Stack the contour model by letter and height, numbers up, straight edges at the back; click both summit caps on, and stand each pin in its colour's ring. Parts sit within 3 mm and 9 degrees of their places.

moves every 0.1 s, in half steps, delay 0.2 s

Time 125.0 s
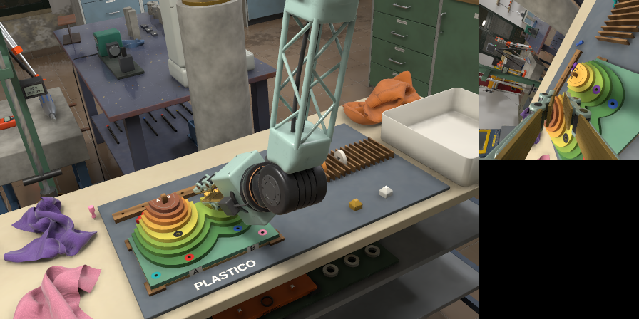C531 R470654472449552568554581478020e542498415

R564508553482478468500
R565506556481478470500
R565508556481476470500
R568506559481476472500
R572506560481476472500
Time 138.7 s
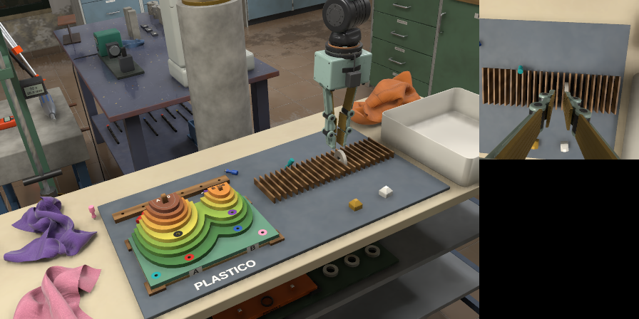C531 R554662536496600499592504540020e591468508

R500504500
hold
hold
R498506499
R500514500
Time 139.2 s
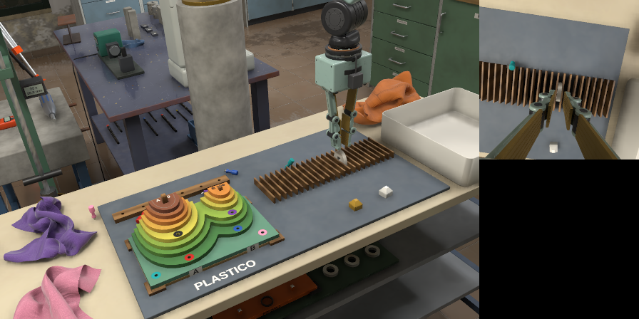C531 R556664537500600499589501545020e590470510

R500524500
R500528500
R500526500
R499518502502500501500
R500510500
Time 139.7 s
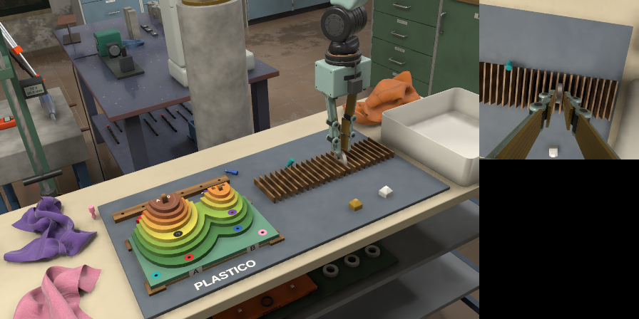C531 R556668537500600499589500545020e588473511

hold
hold
R500500500500500500480
hold
hold
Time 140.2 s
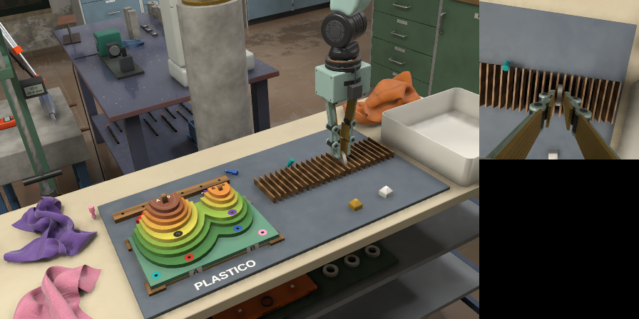C531 R556671537500600500589500545020e586475512

hold
hold
hold
R500496500
R498484499
R495470496500502500500
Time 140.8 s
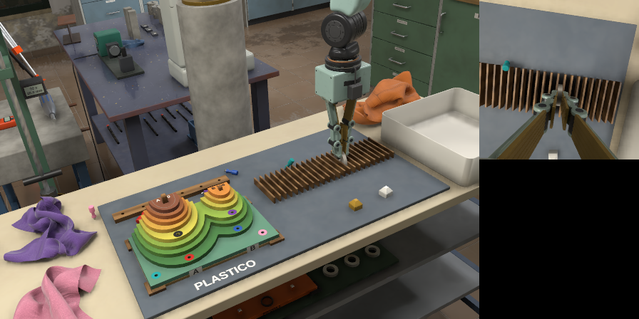C531 R556671537500600500589500545009e586475512

R483456489502508505500
R465452479505514510500
R443458464506520517500
R431474456509526522500
R424482451510528525500
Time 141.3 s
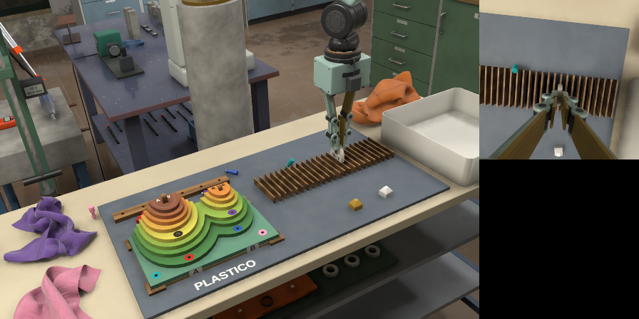C531 R553663535497600502592502540009e589468507

R421482448512528526500
R417480446512528526500
R413478447514528526500
R409478446514528526500
R411480446516526527500
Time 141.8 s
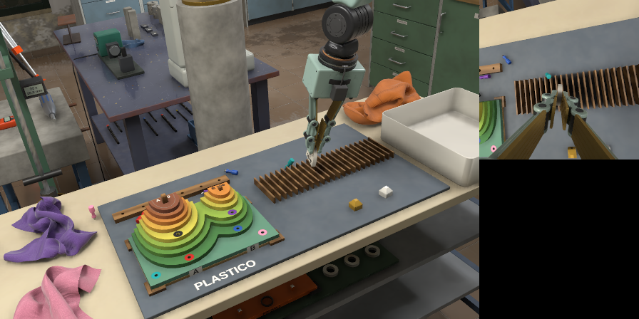C531 R535658523478597515597519518009e583464492

R414482445514526526500
R414482443515524529500
R415482446517524530500
R415484446517522530500
R415488446517522530500
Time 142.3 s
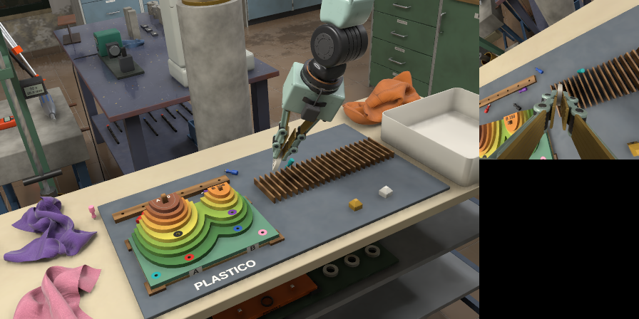C531 R512653509464587533592539498009e572465470

R415492446519522530500
R415496446519522530500
R417498446519522530500
R420498450518520532500
R422498450517520534500
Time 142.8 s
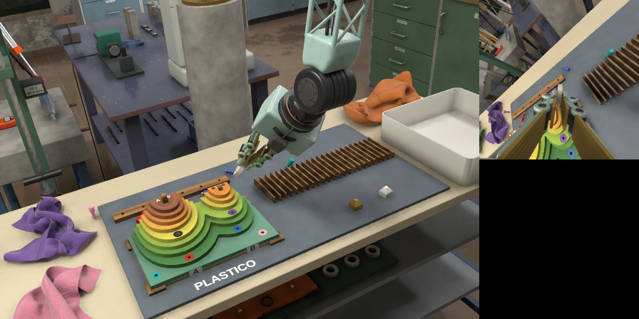C531 R490649495453571553578562487009e558475447

R426498452517518534500
R428498452517518534500
R431498456517518536500
R433498456515518535500
R437500458515518535500
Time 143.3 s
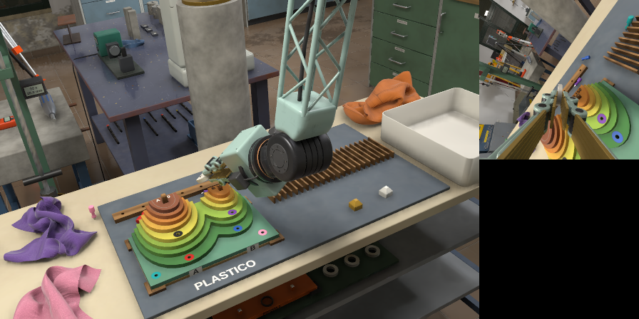C531 R471649482448549570555582484009e544493424

R439500458513518535500
R440500461512518536500
R443500464510516536500
R453506470510514531500
R464514476507510526500
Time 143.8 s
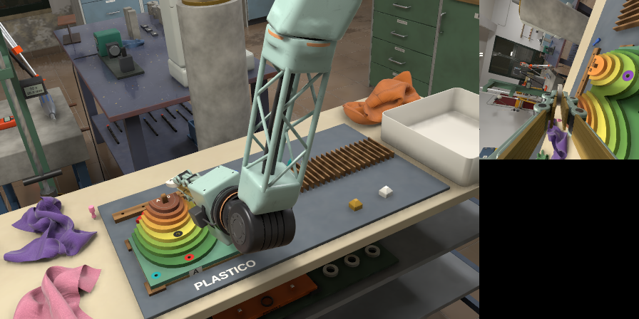C531 R455648472452526584526596486009e535515407

R478518485504504518500
R490518492503500510500
R496512499
hold
hold
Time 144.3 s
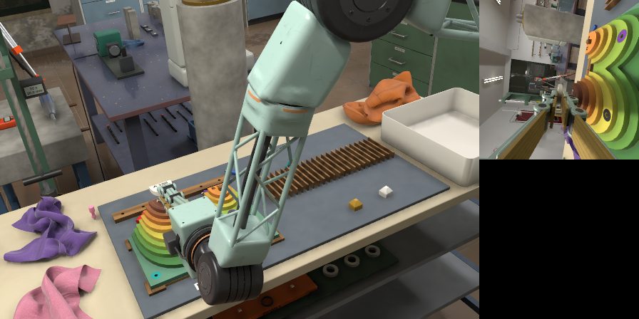C531 R447651466456512589505599489009e531532400

hold
R500504500
R501506503
R501510503
R501512503
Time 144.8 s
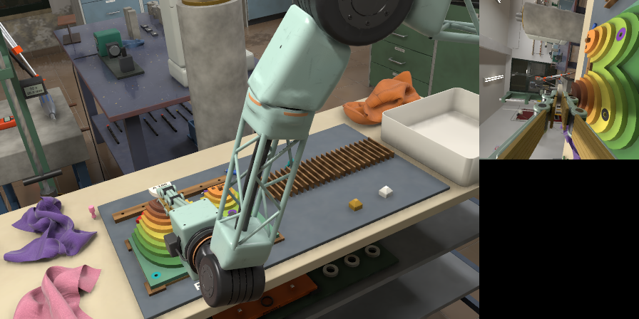C531 R447652466456512589505599489009e530533400

R500512500
R500508500
R500504500
hold
hold
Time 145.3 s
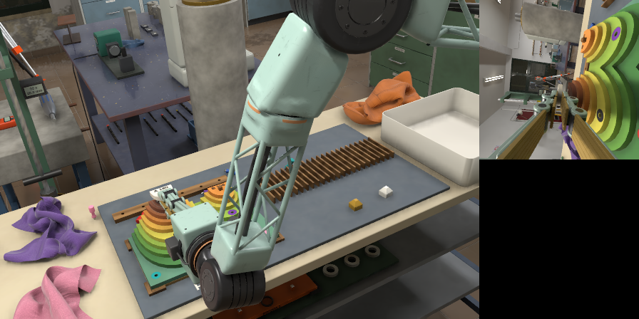C531 R447654466456512589505599490009e530535400

R501500498500500500510
R501500498500500500507
hold
hold
hold
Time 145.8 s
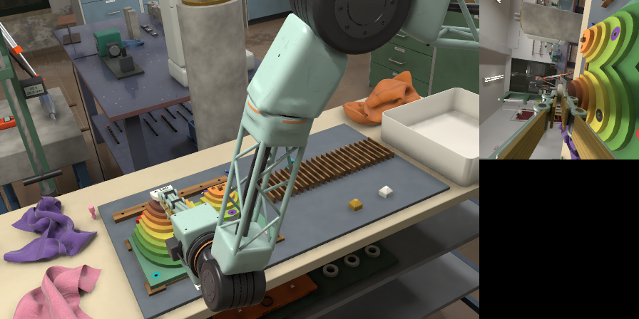C531 R447654466456512589505599489010e530535400

hold
R499500502496500499508
R500498500489500496500
R501494498480500491500
R503492497473500486500
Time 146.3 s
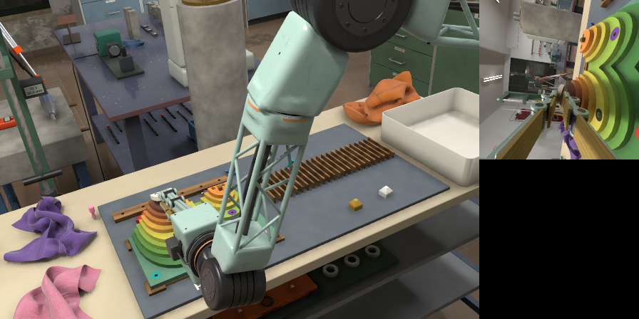C531 R447654466456514589506599488016e530535400

R503490497468500484500
R504490495464500483500
R501490496464500481500
R503490499464502481500
R500494500462502482500
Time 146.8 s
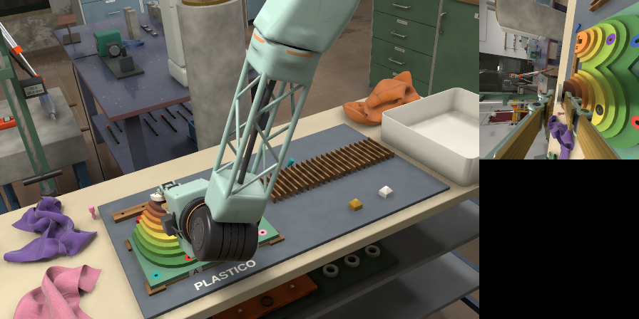C531 R448652465458539582518592465024e535516404

R500494500462500482500
R499498502464500483500
R499500504464500483500
R499502504464500483500
R498504506462500482500
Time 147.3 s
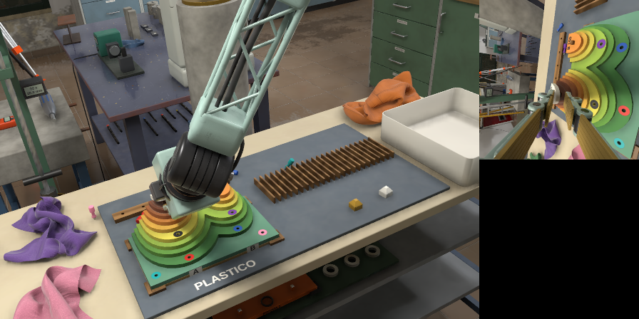C531 R448651465467567567530574440024e542498414

R498510506466500483500
R497510503473498488500
R497502501481498493500
R500488500
R515478505498498499518
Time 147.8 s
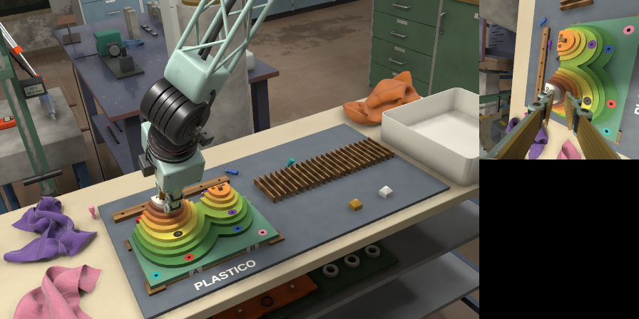C531 R447653466477586547538552424024e545492427

R536474511504496499500
R561480518507492498500
R585496523508488496500
R601512526508488496500
R609518529504488495500
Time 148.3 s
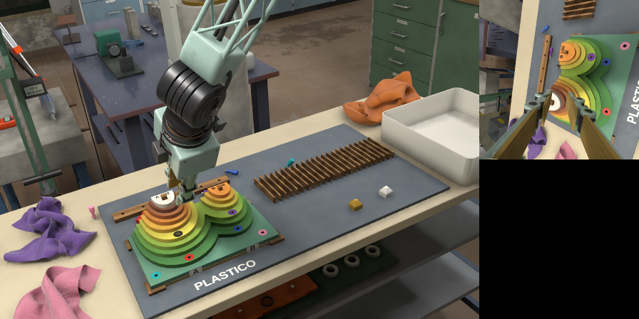C531 R456648468476585546542552426041e549485429

R609518527499488496500
R611518530498488495500
R613520528494490494500
R613520528493492491500
R612520530489494490500
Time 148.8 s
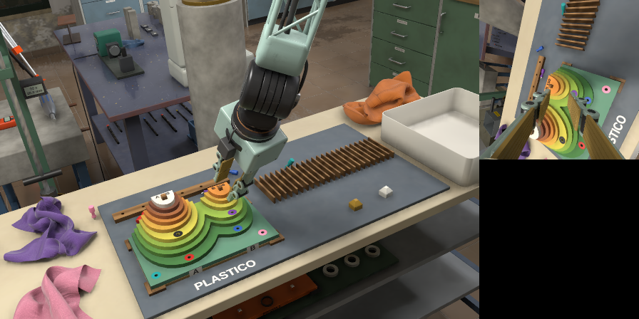C531 R484652475471585544552553433042e558474435

R611520530486496491500
R610520532484498490500
R612520530483500489500
R613522528481502489500
R614522531481502487500
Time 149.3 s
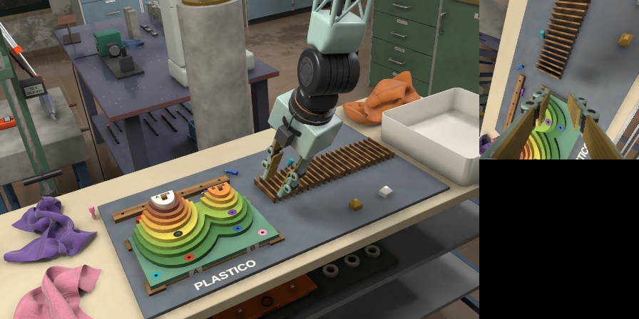C531 R512656482473590533559543431042e565466448

R614522531481504487500
R612522530481506487500
R612522530480506484500
R613522528480506484500
R613522528482508485500
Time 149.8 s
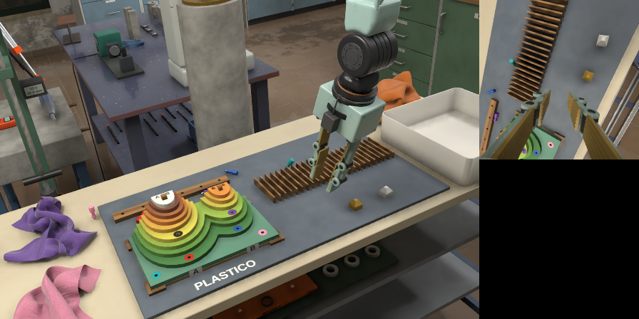C531 R541661489482597518560526424042e573463466

R615522529483508483500
R607522528485508482500
R597526527487508483500
R574528519490506488500
R549526511493504491500
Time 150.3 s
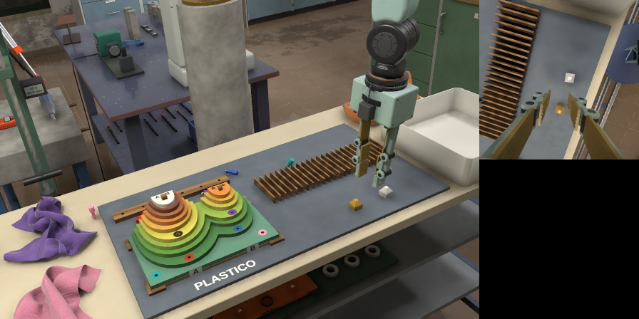C531 R569666496495600504557507418042e581463486

R525518503
R506508500
hold
hold
hold
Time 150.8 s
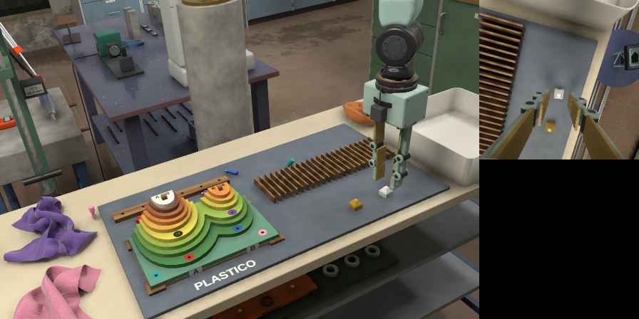C531 R578670498500600500556500417042e582467496

hold
R500510500500498500500
R500520500
R500532500500498500500
R500534500
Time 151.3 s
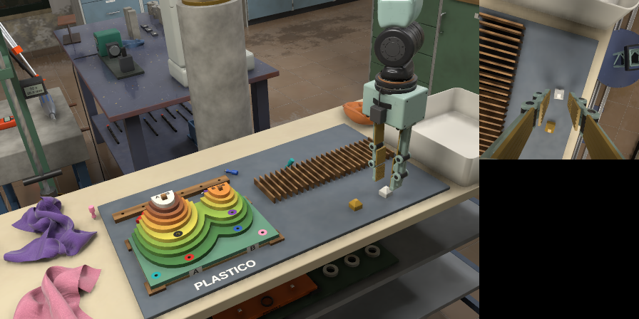C531 R578671498500600500556500417042e582468496

R501532498
R500522500
R500510500
R500504500
hold
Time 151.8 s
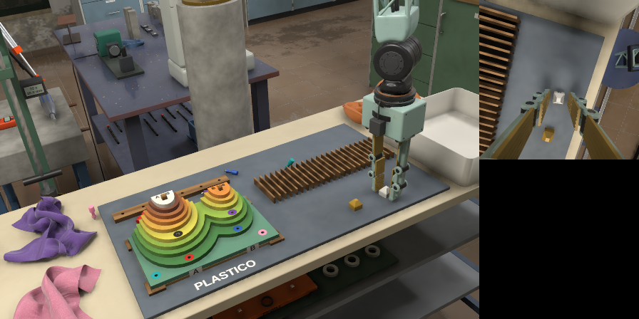C531 R578678498500600500557500418042e576475499

R500500500500500500470
hold
hold
hold
hold
